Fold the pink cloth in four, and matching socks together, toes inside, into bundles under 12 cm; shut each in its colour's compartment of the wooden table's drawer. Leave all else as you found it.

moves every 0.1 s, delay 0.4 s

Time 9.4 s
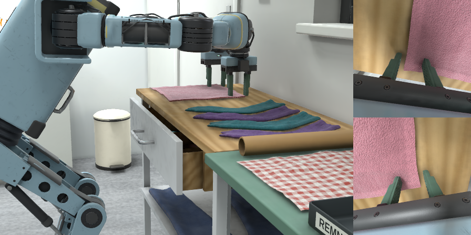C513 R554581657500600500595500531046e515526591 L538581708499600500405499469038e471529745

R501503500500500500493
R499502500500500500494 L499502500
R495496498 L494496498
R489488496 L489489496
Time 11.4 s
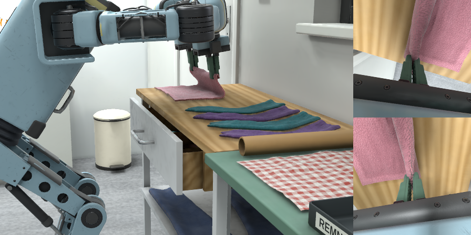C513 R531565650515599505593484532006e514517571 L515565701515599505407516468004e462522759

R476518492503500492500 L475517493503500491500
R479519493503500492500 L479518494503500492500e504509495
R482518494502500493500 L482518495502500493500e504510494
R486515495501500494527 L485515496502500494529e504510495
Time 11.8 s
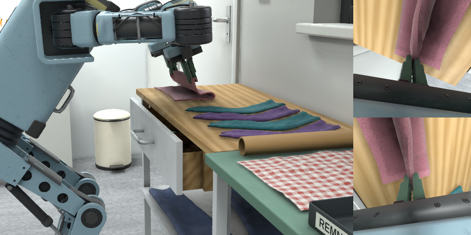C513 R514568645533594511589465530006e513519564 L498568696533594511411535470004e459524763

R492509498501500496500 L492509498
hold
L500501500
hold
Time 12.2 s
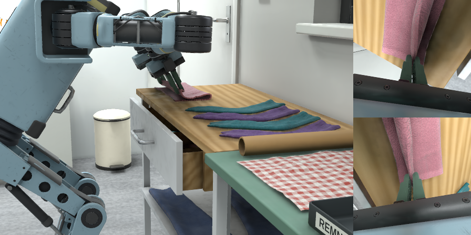C513 R504576642545588515584453528006e513525564 L488576693545588515416547472004e460529761

hold
hold
hold
hold
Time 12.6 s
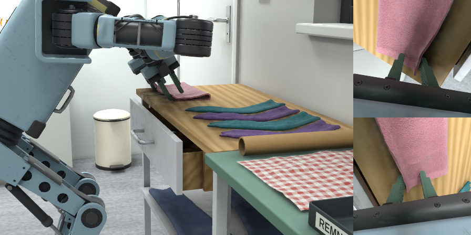C513 R502578641548586516582450528033e513527565 L486578692547587516418550472033e460530761

R496491499499500503500 L498491499499500504500e501486500
R494482499499502506500 L495482499498500508500e500473503
R498481504500512509500 L496478502496500512500e494474508
R504485510501522513500 L498477506495500515500
R508488515501527516500e504494517 L500477511494499516500
R509490516502529516500 L500478515494499516503
R508490517502530515500 L498481527495499514500
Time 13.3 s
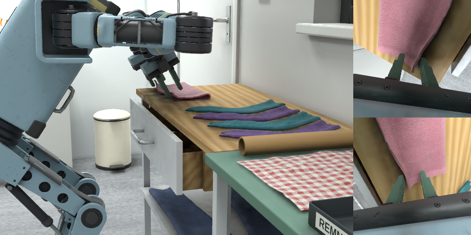C513 R501574641544589515584453527033e513524565 L485574692542590514415544471033e461524761

R507491519502530515503 L496484539496498512500
R505493525502530514500 L495489546498497507500
R502494531501531511506 L495493549499496503504
R495497539500530506500e499489541 L494495550499495502500e458499523
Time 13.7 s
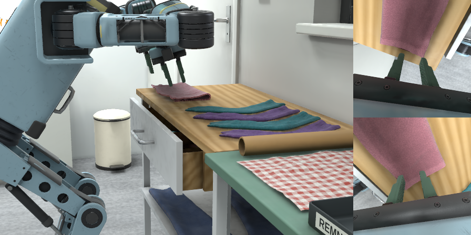C513 R504569647527596503596474491033e514522573 L484564696519598506408521468036e455518767

R489501546498528502507e496481549 L494495550499495502503e457498520
R486503548497525499500e492486553 L494495550500496502500
R484505548497523497506e488495554 L494496550500496502503
R484505546497522497500e484497553 L494496549500496502500
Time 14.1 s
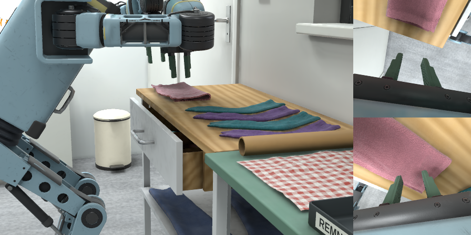C513 R506565657506600498584494446042e515523584 L482559716508600502407508463040e439518779

R484504545497521497503 L494495549500496502500
R487504537498516497500 L494495548499496502500
R490503526499512498500 L495495546499496502504
R495502513 L496496537500496501500
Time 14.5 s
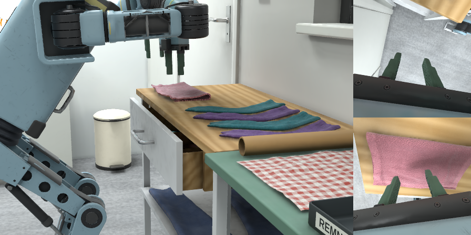C513 R500566678504600492557491418055e512517608 L480557738504600501410504457046e421518786

R499501504500502500500 L497497527501497501500
R501500500500500500500 L498499514
L500500504
L500500500500500500500
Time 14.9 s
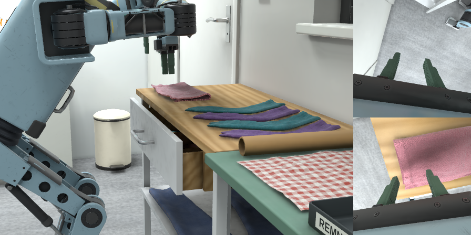C513 R494568695505599487533486407058e504517626 L477554759501600500413501451050e408519789

hold
R500501499
R502510500
R504519500500501500500
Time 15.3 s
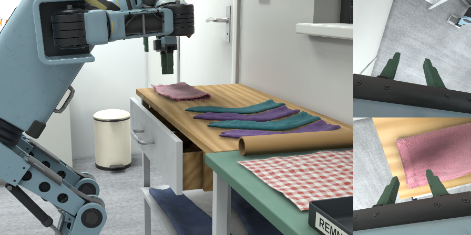C513 R494568696505599487532486406058e503517628 L476554767500600500414500449050e405519789

R505524500
R505525500500501500500
R503520500
R501514500500500500460
R499508500500500500460
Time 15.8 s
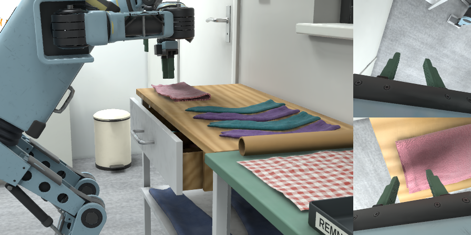C513 R495574696504599487531486406058e503519627 L476554767500600500414500449050e405519789

R499504498500500500460
R500504498500500500490
R501504500500500500490
R500505500499500500490e499499502
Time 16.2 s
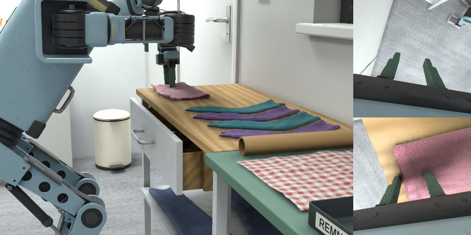C513 R496581696504599487531486406043e503524627 L476554767500600500414500449050e405519789

R500505500500500500490
R499506501501500501492
R500504500501500501492
R501496496500500500495
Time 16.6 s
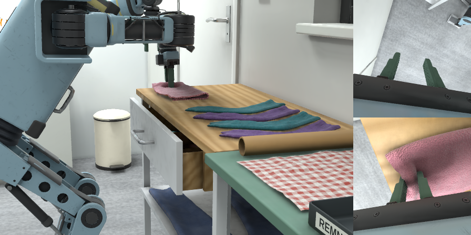C513 R496581695505599486530486406017e503525627 L476553766500600500414500449050e405519789

R503486492500500500495 L501500501
R504478489
R503477490
R502487494
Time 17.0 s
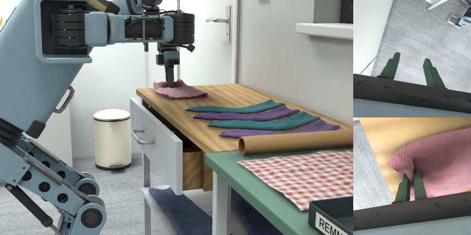C513 R496581695504599486530486406009e504524627 L476554766500600500414500449050e405519789

hold
R500500500
hold
R500498498501500500500
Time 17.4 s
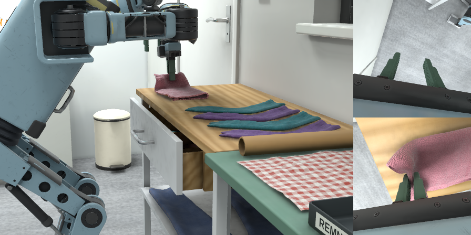C513 R498573691505599487530486406008e506520623 L476553767500600500414500449050e405519789

R503491492505500502500
R506484483509500503500e515496465
R509480473514500505500e519497448
R511480467516500506500
R511486465515500506500
